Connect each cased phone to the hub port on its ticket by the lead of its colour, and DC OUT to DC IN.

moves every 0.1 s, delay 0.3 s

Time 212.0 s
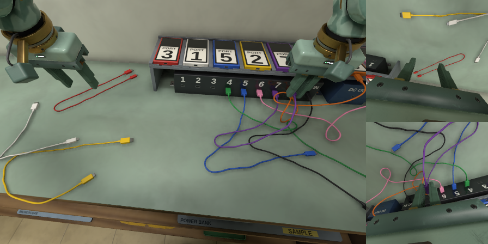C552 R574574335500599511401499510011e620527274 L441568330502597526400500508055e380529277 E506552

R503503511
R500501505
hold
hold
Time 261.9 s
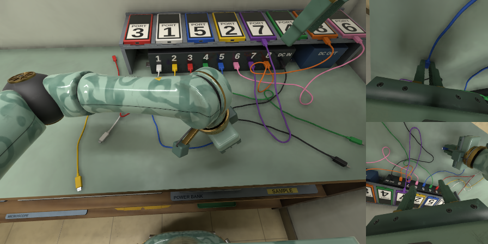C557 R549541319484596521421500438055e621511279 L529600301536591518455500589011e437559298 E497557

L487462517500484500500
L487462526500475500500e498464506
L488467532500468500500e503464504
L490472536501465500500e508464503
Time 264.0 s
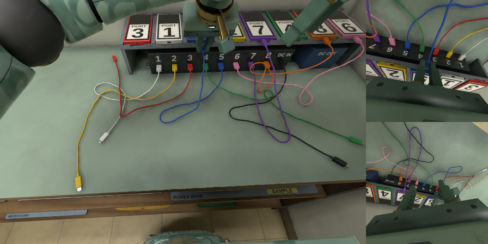C557 R549541319484596521421500438055e621511279 L516573355497591541400500494011e451528301 E497557

L500501509502501500500
L500501509502501500500
L499500509502500500500
L499500509502500500500
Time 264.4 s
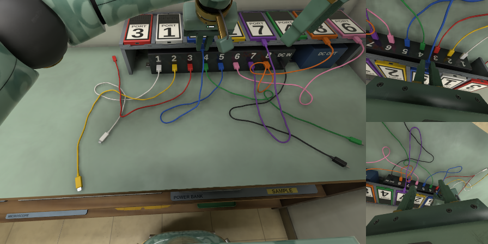C558 R549541319484596521421500438055e621511279 L515573359497590544400500494011e453530301 E497557

L499500509502500500500
L499500510504500500500
L499500511505500500500
L499500508503500500500
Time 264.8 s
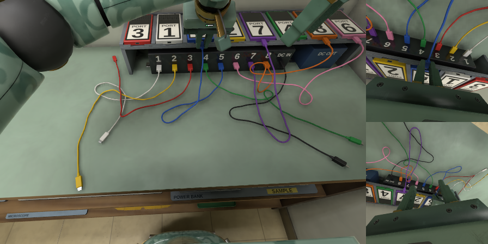C557 R549541319484596521421500438055e621511280 L515574362497590544400500495011e454530301 E497557

L499499508500500500500
L500499504498500499500
L500499501499500499500
L500499500500500500500
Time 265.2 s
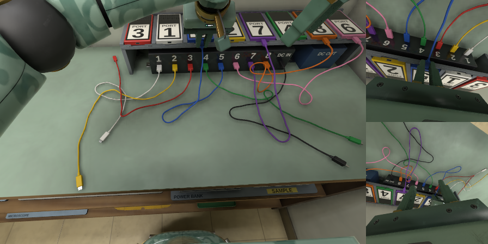C557 R549541319484596521421500438055e621511280 L515574363497590544400499494011e455531301 E497557

hold
hold
L500499498
L500499496
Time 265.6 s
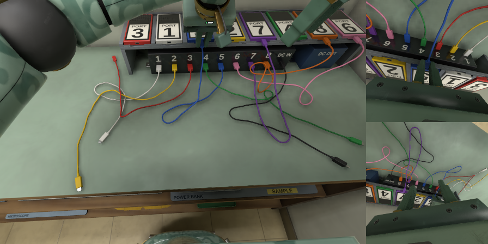C557 R549541319484596521421500438055e621511279 L515573362497591542400500494011e455530301 E497557

L500499496
hold
L500499497
hold
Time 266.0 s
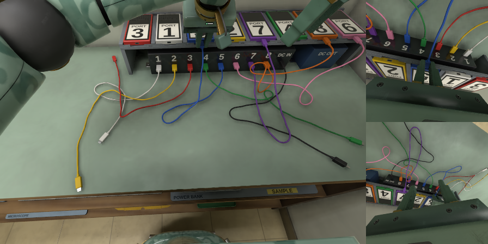C558 R549541319484596521421500438055e621511279 L515573361497590543400500494011e454530301 E497557

L500499497499500500515
hold
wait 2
L499499499
L496494498
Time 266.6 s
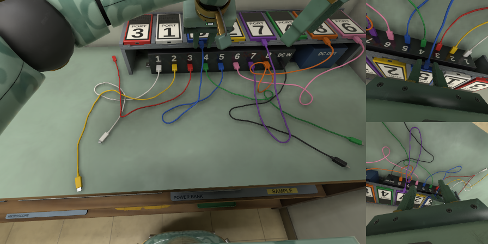C557 R549541319484596521421500438055e621511279 L515573361497590543400500494026e454530301 E497557

L491487496
L480478496499500500503
L468473498498501500500
L456475502497502500500
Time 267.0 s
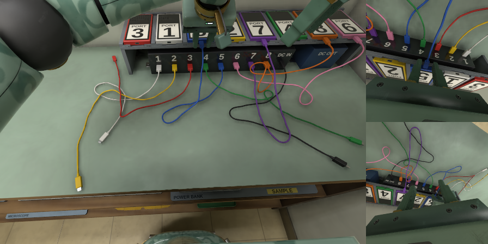C558 R549541319484596521421500438055e621511279 L514572360497590543400500494026e452529301 E497557

L447480506496502500500
L443487510495502500503
L443493512495502500500
L443499513495502500500
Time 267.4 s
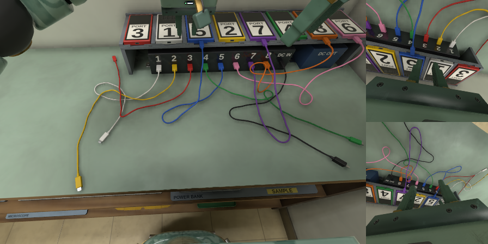C557 R549541319484596521421500438055e621511279 L499561360498592540400500496029e436524301 E497557

L443504514494502500500
L445511515495502500500
L447517516496502501500
L451524516497501501500
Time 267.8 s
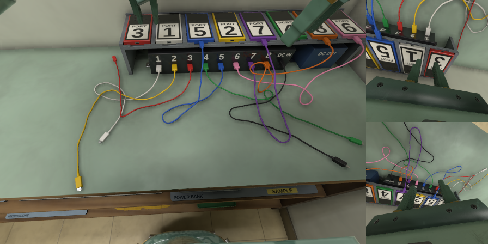C557 R549541319484596521421500438055e621511279 L473559366500595533400500499029e421526298 E497557

L456530516498501500500
L463537514
L472541512499500500500
L483538509
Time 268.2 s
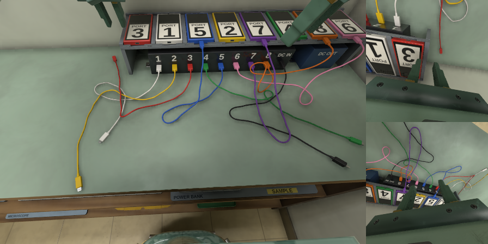C557 R549541319484596521421500438055e621511279 L450568373500596527400500502029e414533296 E497557

L492531505
L497520502
L499510501
hold
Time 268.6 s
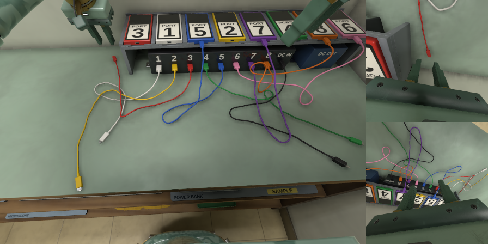C558 R549541319484596521421500438055e621511279 L439587377501597525400500503029e414541296 E497557

L501500500
hold
hold
L500506501501499500500
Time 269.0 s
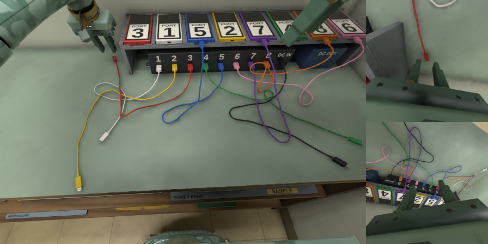C558 R549541319484596521421500438055e621511279 L439590378501597525400500503029e414543296 E497557

L500514503501498500500
L500521505500498500500
L501523506500498500500
L501518504
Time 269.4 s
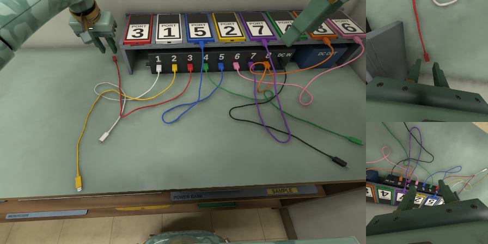C557 R549541319484596521421500438055e621511279 L439593379500597526400500501029e415545296 E497557

L500510502
L500504501
L500502501501500501471
hold
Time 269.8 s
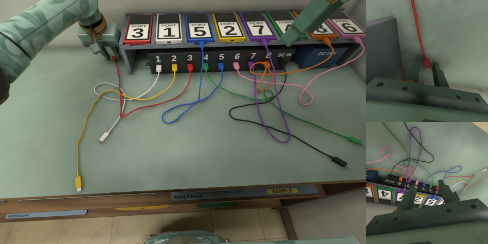C557 R549541319484596521421500438055e621511279 L439601381500597526400500500029e418548297 E497557

L499502500500500500500
hold
hold
hold
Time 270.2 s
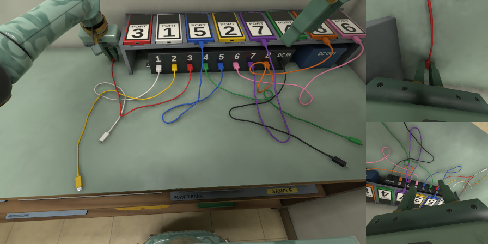C557 R549541319484596521421500438055e621511279 L439601381499596526400499500011e419548297 E497557

L499495498
L501486495
L505471488
L509459481
L514454475500499500500
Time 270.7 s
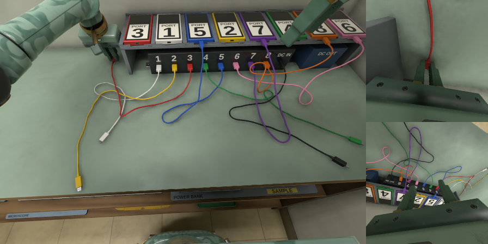C558 R549541319484596521421500438055e621511279 L439599380499596526400500500011e417547296 E497557

L519455471
L523458468500499500500
L526461465500498500500
L530466463500498500500
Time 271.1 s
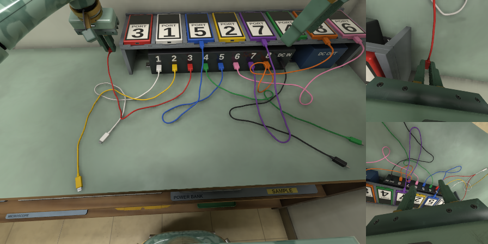C558 R549541319484596521421500438055e621511279 L444582372499596527400499499011e409540294 E497557

L534473464500498500500
L534488471499498500500
L533503480499498499500
L525515492
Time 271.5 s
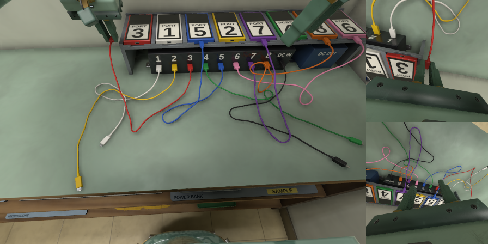C557 R549541319484596521421500438055e621511279 L457567357498596529400499496011e407530293 E497557

L514520502
L506516505500500500500
L502509505
hold
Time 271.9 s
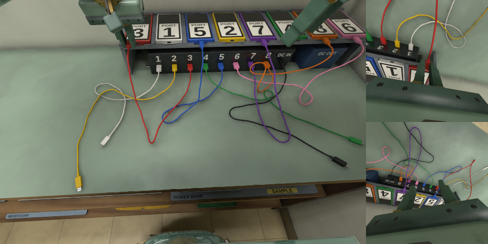C557 R549541319484596521421500438055e621511279 L469569351498596528400500494011e411531295 E497557

L500500500501500500500
hold
hold
hold
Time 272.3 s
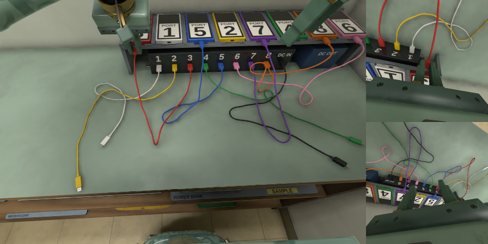C558 R549541319484596521421500438055e621511279 L470573353498596528400500494011e412533295 E497557

L499500502
L499500505501500500500
L499501508
L499501509502500500500
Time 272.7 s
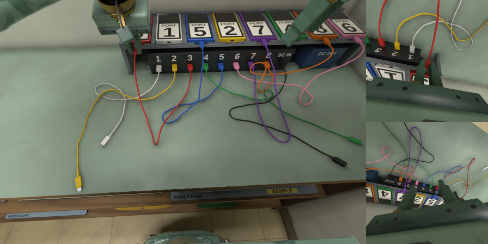C557 R549541319484596521421500438055e621511279 L470573353498596529400500493011e412533296 E497557

L499500509502500500500
L499500509502500500500
L500500509502500500500
L500499509503500500500
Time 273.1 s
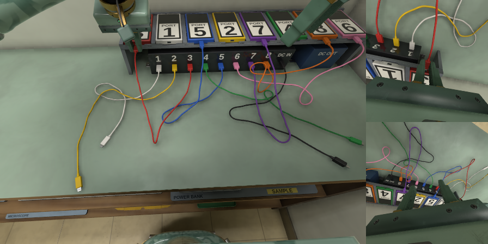C558 R549541319484596521421500438055e621511279 L469574357498595531400500493011e414534296 E497557

L499499509504500500500
L499499509505500500500
L499499509503499500500
L499498508500499500500
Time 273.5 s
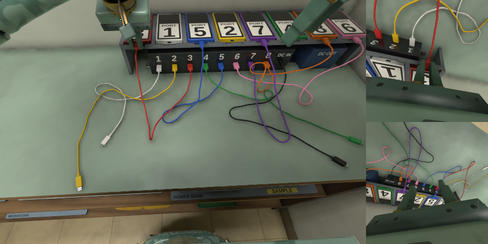C557 R549541319484596521421500438055e621511280 L469574360498595532400500494011e415535297 E497557

L499498505499500500500
L499498502499500500500
L499499501
hold
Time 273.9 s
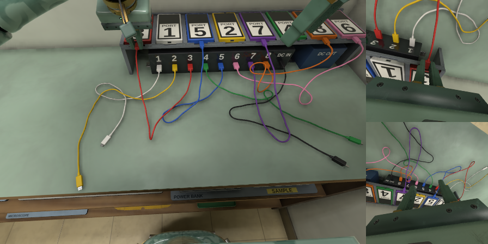C557 R549541319484596521421500438055e621511280 L469574360498596529400500494011e416534297 E497557

hold
L500499499
L500499496
hold
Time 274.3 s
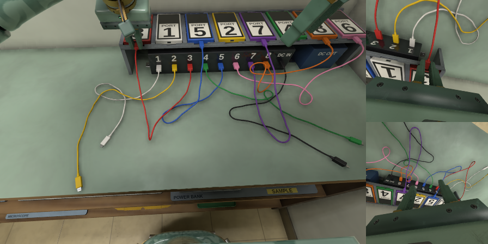C557 R549541319484596521421500438055e621511279 L469574359498596529400500494011e416534297 E497557

hold
hold
L500499497500500500510
hold
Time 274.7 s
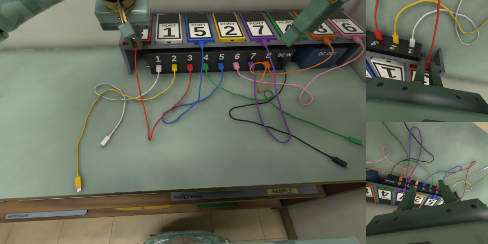C558 R549541319484596521421500438055e621511279 L469574358498595530400500494011e415534296 E497557

hold
hold
hold
hold
L499497498
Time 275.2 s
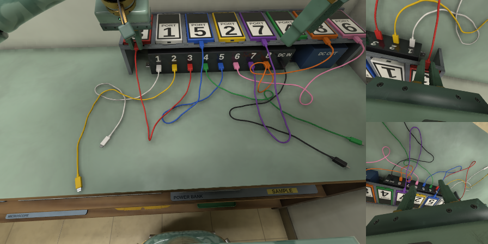C558 R549541319484596521421500438055e621511279 L469574358498595530400500494021e415534296 E497557

L498492494
L496487485500505500500
L493483474500513500500
L490484469501521500500
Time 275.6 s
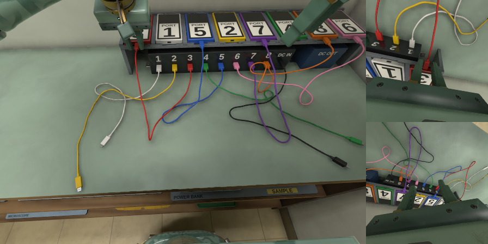C558 R549541319484596521421500438055e621511279 L469572356498595530400500495021e414533296 E497557

L490490468501529500500
L491496468501533500500
L491499470501535500500
L492501472500536499500
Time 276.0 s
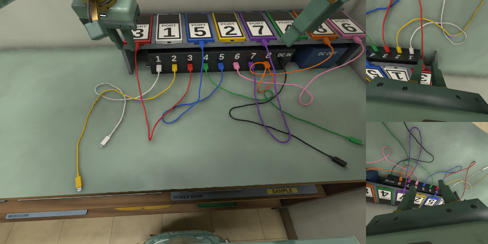C557 R549541319484596521421500438055e621511279 L466566345507595531403500524021e402533290 E497557

L492502473500536499500
L492503473501536499500
L492504473500536499500
L492504473500536499500e489516488
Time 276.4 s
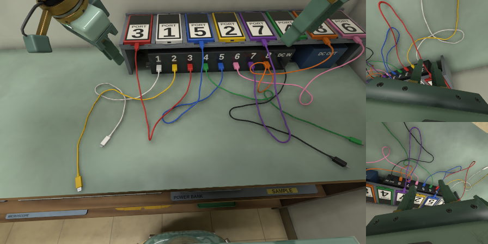C557 R549541319484596521421500438055e621511279 L462566332523594524429500570021e391539282 E497557

L492505473500536499500
L491506473500536499500
L491506473500536499500
L490506472499536499500
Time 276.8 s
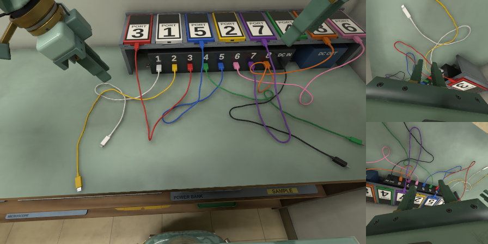C558 R549541319484596521421500438055e621511279 L458568319535593506483500599021e386545276 E497557

L489507472499536499500
L489508471499536498500
L489510470499535499500
L487511469499535500500
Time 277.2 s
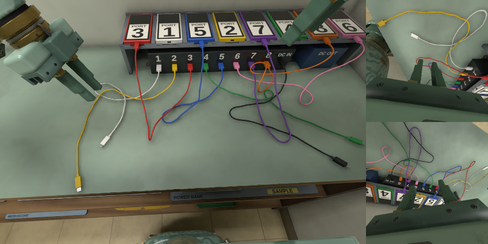C558 R549541319484596521421500438055e621511279 L454571308535593489531500595021e383548272 E497557

L486513467498536500500
L485516464498532499500e490495487
L485521461499527499500e487498481
L487523463499519500500
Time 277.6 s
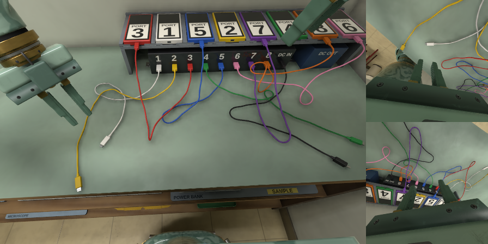C557 R549541319484596521421500438055e621511279 L449576294526592470576500565021e381550268 E497557

L491523469499510501500
L495518479500504501500
L498511488500501500500
L500506495
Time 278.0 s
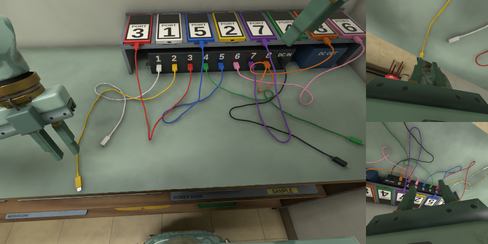C557 R549541319484596521421500438055e621511279 L443586278516591463592500540021e375552260 E497557

L500502498
hold
hold
L501507498500499500500
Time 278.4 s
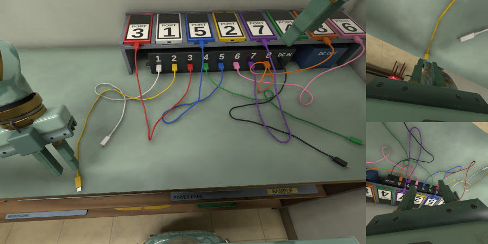C558 R549541319484596521421500438055e621511279 L443589275516591463592500539021e374553257 E497557

L501514496
L502520493500499500500
L503523492
L502518493
L502510495
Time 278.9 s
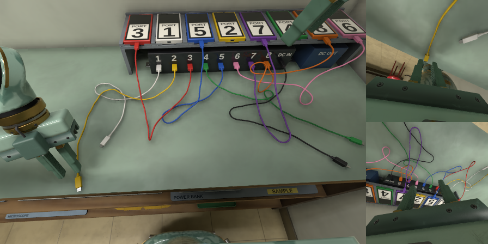C558 R549541319484596521421500438055e621511279 L443594274516591463592500540021e374556255 E497557

L501504498
L501503498500500500479
hold
hold
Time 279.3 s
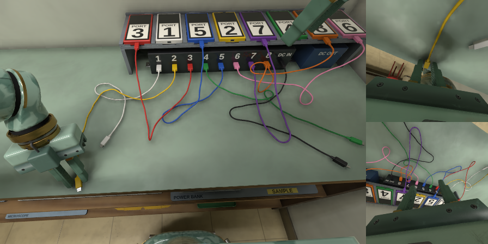C557 R549541319484596521421500438055e621511279 L444600272516591463592500540021e374559253 E497557

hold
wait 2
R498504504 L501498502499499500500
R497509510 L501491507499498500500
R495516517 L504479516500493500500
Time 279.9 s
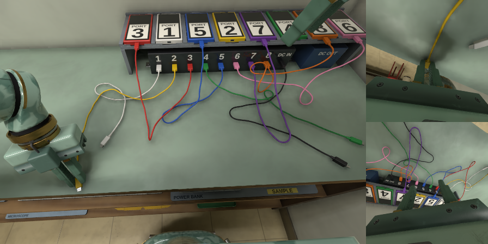C557 R549541319484596521421500438055e621511279 L444600272516592463592500540011e374559253 E497557

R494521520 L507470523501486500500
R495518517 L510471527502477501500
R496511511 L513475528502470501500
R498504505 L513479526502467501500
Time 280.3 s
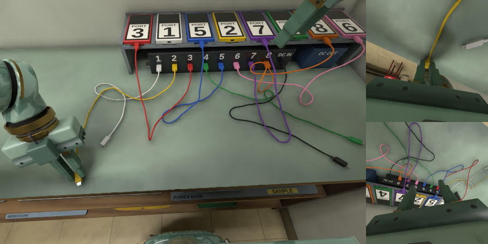C557 R548546325484597521421500438055e619515283 L445594277519591464588500548011e375555258 E497557

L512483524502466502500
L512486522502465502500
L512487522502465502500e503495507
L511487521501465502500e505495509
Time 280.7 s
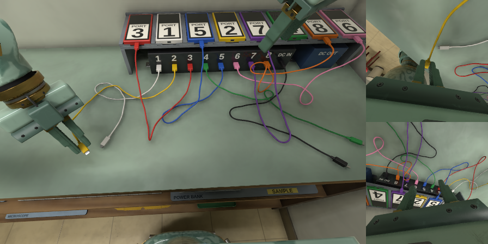C558 R546551329484596521421500438055e617516285 L450583289530593478558501582012e376550261 E497557

L511488521500465502500
L511489521500465502500
L510489521500465503500
L510489520500465502500
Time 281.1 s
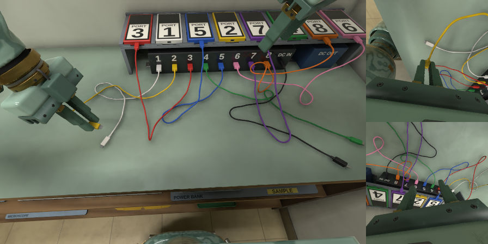C558 R546551329484596521421500438055e617516285 L455578299533594497507501600011e378547266 E497557

L510489521500465502500
R500500499 L511489522499465502500
L513488523499466502500
L514487524499471501500
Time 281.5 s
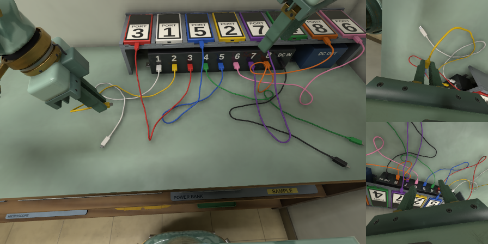C557 R546551329484596521421500438055e617516285 L460573309527595513455501589011e383540273 E497557

L514488523499477501500
L511491518500486501500
L508494511500494500500
L504497505500498499500
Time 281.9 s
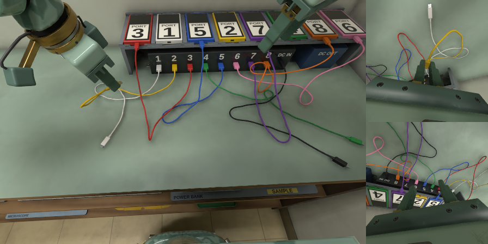C557 R546551329484596521421500438055e617517285 L465568319516597521419500559011e392531283 E497557

hold
hold
hold
B500500496
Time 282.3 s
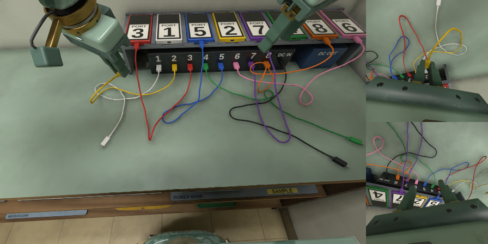C558 R546551329484596521421500438055e617517285 L468566324513597522414500551011e395529285 E497557

B500500484
B500500467
B500500452
B500500442
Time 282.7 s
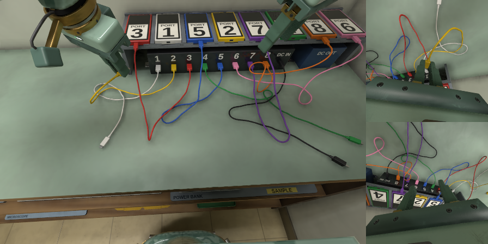C558 R546551329484596521421500438055e618517285 L468566324514597522414501551011e396529285 E497557

B500500437
L500499499 B501500436
B501500441
B500500450
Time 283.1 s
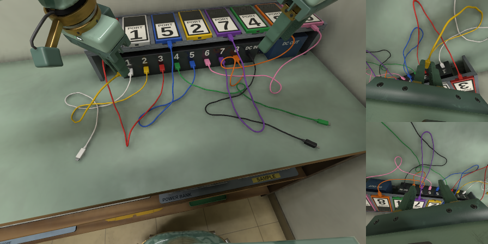C558 R546551329484596521421500438055e617517285 L468566324513597522414500551011e395529285 E497557

B500500464
B500500480
hold
hold
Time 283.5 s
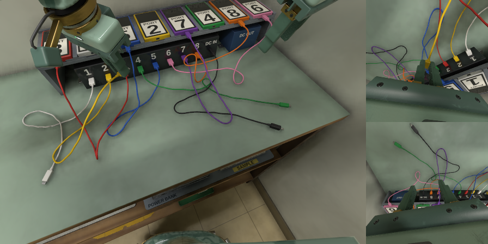C557 R546551329483596521421500438055e617517285 L468566324513597522414500551011e395529285 E497557

hold
hold
hold
L505499503500499500500
